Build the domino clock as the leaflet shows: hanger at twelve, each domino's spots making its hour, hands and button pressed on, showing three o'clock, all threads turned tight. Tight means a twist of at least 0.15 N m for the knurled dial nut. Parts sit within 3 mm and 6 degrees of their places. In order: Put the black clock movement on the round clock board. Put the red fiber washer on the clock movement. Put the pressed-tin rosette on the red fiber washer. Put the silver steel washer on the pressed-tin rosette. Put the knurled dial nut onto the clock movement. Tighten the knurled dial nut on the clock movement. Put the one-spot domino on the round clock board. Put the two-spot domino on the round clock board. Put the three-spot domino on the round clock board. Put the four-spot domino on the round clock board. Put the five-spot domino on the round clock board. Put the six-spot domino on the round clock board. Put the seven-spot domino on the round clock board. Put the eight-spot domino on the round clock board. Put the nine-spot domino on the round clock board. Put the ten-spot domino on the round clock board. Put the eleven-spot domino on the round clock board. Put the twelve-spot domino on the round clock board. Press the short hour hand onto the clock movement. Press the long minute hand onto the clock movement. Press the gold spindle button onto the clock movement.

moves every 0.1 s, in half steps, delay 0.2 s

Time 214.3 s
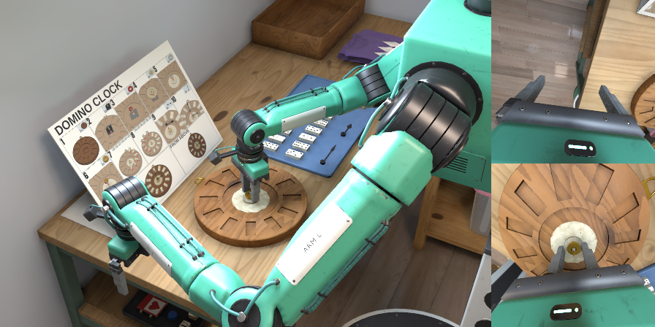C539 R497777555500600500440500580034e579720599 L438761475500600500549500587110e503710408

R503496501500388500500
R501498502498386501500
R501498502498386501500
R503498501500386500500
R503498501500386500500
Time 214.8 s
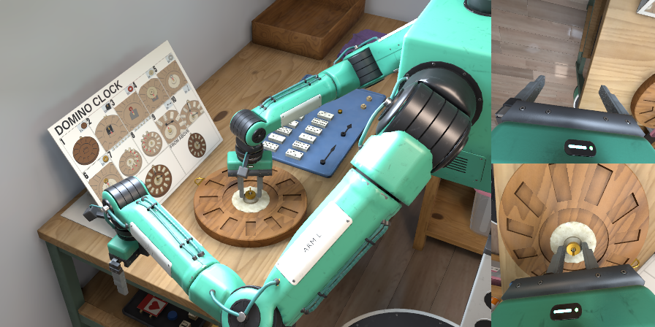C539 R497777555500600500401500488034e574711607 L438761475500600500549500587110e503710407

R501498502498388501500
R501496502498390501500
R503496501498398501500e477464512
R502498499500414500500
R501498502500444500500
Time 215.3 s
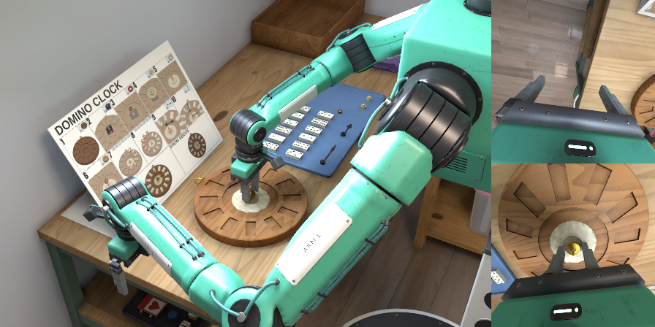C539 R496777556500600500459500409034e568702612 L438761475500600500549500587110e503710407

R503498501500470500482
R503498501500488500500
hold
hold
hold
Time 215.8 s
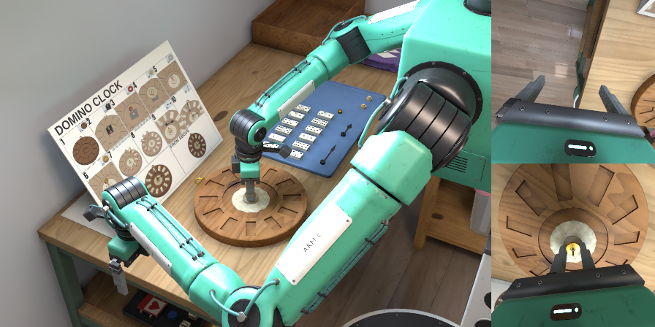C539 R496777556500600501505501400026e565697613 L438761475500600500549500587110e503710407

hold
R503498501498506501500
R503498501498518501500
R503498501500544500500
R503500501500570500500
R503500501500592500500
